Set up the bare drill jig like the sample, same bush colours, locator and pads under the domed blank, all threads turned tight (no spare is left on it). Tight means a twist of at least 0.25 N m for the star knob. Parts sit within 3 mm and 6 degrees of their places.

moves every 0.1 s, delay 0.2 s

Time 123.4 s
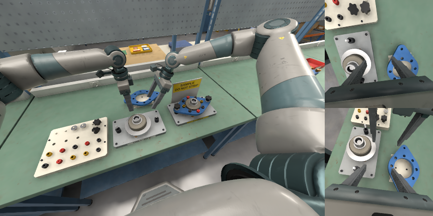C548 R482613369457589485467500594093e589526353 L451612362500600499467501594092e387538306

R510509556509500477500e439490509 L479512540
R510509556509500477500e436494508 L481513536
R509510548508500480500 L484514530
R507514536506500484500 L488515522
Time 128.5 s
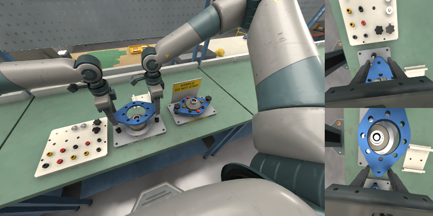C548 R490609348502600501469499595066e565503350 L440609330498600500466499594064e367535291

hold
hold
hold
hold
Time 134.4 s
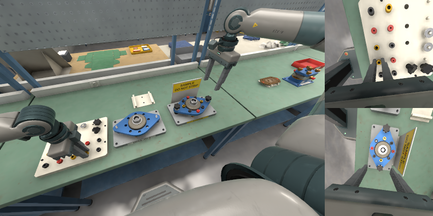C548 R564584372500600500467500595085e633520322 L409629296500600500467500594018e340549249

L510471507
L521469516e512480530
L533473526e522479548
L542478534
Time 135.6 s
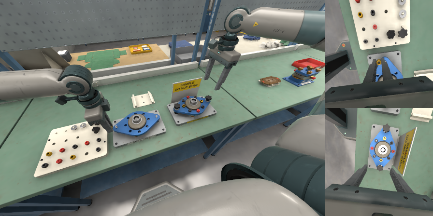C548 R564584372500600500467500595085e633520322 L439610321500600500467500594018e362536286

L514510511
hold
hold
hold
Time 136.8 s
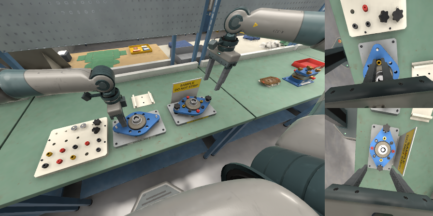C548 R564584372500600500467500595085e633520321 L450617330500600500467500594018e372540296

hold
hold
L499501498500500500511
hold
hold
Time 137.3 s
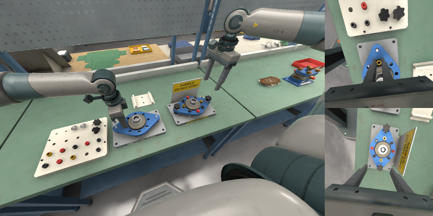C548 R564584371500600500467500595085e633520321 L450619330500600500467500594018e372542296

hold
L499493499
L498482499
L494476496500498500504
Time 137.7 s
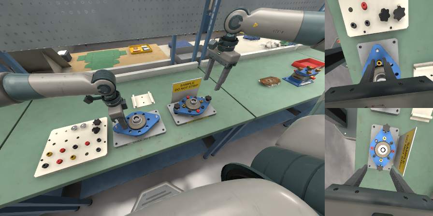C548 R564584372500600500467500595085e633520321 L450620330500600500467500594029e372542296

L489478493500493500500
L481487489500487500500
L474497485500482500500
L470504483500479500500
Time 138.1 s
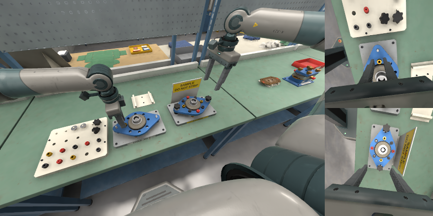C548 R564584371500600500467500595085e633520321 L448614329500600500465500594033e370538295

L468508482500478500500e476502475
L468508482499477500500
L467508482499477500500
L467508481499477500500
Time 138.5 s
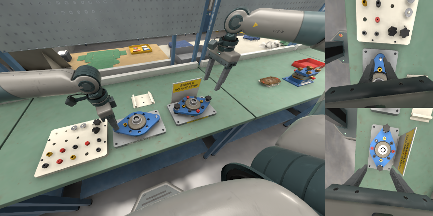C548 R564584372500600500467500595085e633520321 L439614324500600501445500584033e363538287

L467508482500478500500
L468508481500478500500
L468508482500478501500
L472510484500481501500
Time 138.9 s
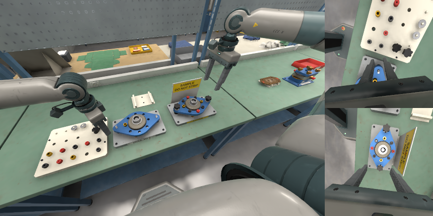C548 R564584372500600500467500595085e633520321 L429617318500600500425500566033e355540277

L478514488500485501500
L487513492500491500500
L494509495
hold
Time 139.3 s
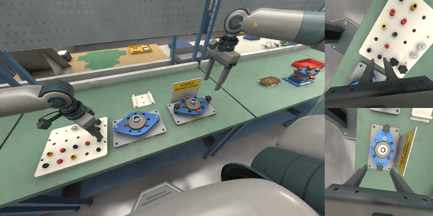C548 R564584372500600500467500595085e633520322 L419621314500600500412500547033e348542268

hold
hold
L500504500
L501509500
L501513500
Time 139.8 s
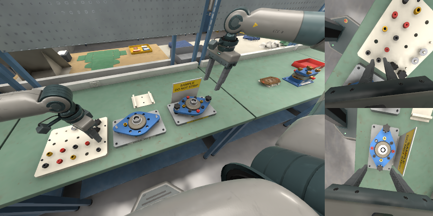C548 R564584372500600500467500595085e633520322 L418623312500600500410500544033e347544266

L501513499
L500511499
L500508499
hold
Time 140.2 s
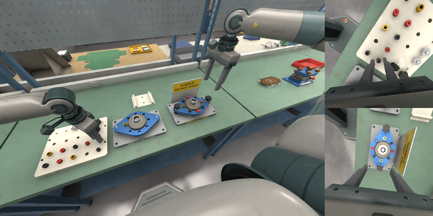C548 R564584372500600500467500595085e633520322 L418627313500600500410500544033e348547267

hold
L500500499500500500468
hold
hold
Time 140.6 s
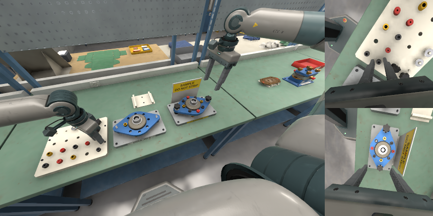C548 R564584372500600500467500595085e633520322 L418629313500600500410500544033e348548267

hold
L500499499
L500490499e501490501
L503480500e501485502
L512470502
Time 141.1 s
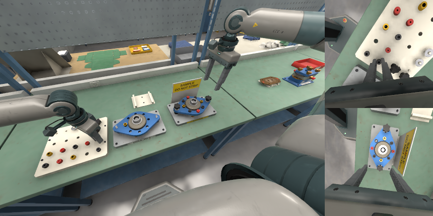C548 R564584372500600500467500595085e633520322 L418629313500600500410500544018e348547267

L524469504
L539472507
L550478509
L558482511
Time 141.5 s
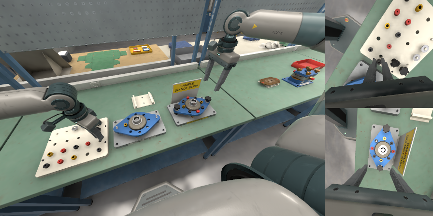C548 R564585372500600500467500595085e633521322 L424620314500600500410500544018e351542273

L560484511e543487549
L561485511e546487547
L558488510e547489543
L548496508
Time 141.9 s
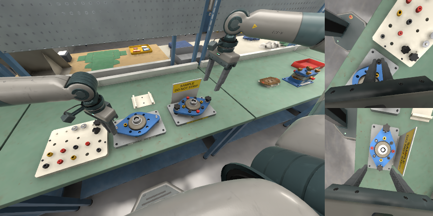C548 R564585372500600500467500595085e633520321 L444614318499600500410500544018e365537289

L534504506
L518506502
L507504500
hold
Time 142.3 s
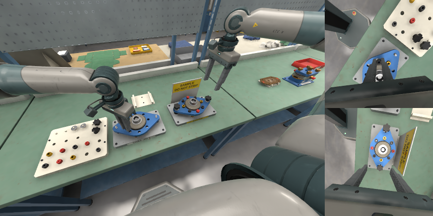C548 R564584372500600500467500595085e632520321 L457613321499600499410500544018e375535298

hold
L500499499
hold
L500501499
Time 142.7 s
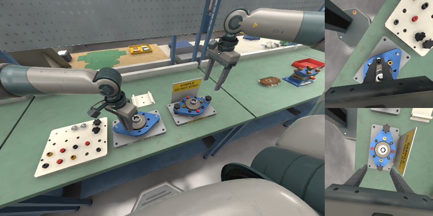C548 R564584372500600500467500595085e633520321 L458614321500600500410500544018e377536299

L499505498
L499509497
L499514497
L499514498
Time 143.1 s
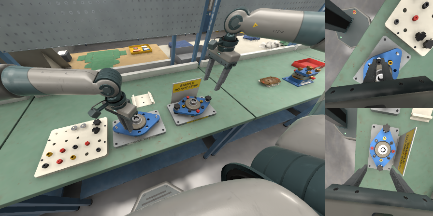C548 R564584372500600500467500595085e633520321 L458615321500600500410500544018e377537299

L499512499
L499507498
hold
hold
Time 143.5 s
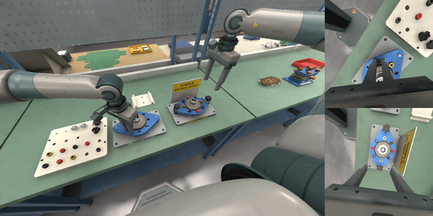C548 R564584371500600500467500595085e633520321 L458619321500600500410500544018e376540300

L499499499
hold
hold
hold
L499499499500500500511
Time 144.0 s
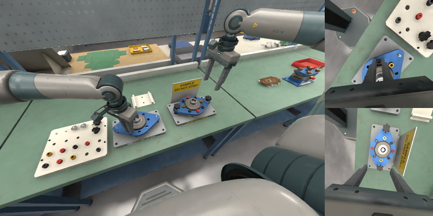C548 R564584372500600500467500595085e633520321 L458619321500600500410500544018e376540300

hold
hold
hold
L500499498
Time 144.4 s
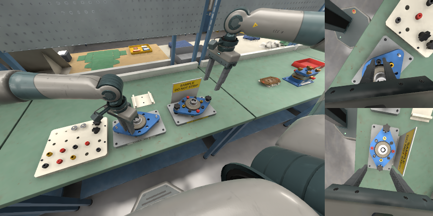C548 R564584372500600500467500595085e633520321 L458619321500600500410500544029e376540300

L499491498
L498482497501500500504
L489481496501496500500
L477487493500490500500
L464498490500484500500
L454505488500480500500
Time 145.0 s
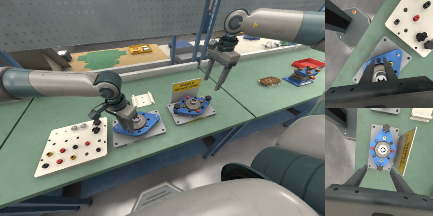C548 R564584371500600500467500595085e633520321 L457615321500600500410500543033e376537299

L449508487500479500500
L447508486500478500500
L447506486500478500500e463504456
L448506486500477500500
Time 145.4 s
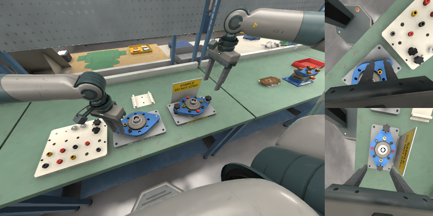C548 R564584372500600500467500595085e633520321 L444616317500600500403500524033e364538289

L448505487500477500500
L447505487500478500500
L447505487500478501500
L448506487500478501500
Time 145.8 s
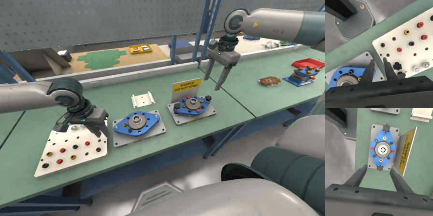C548 R564584372500600500467500595085e633520321 L424618313501600500400501495033e349540269

L457509489500482501500
L469513491500487500500
L483511495500493500500e494504486
L492507497
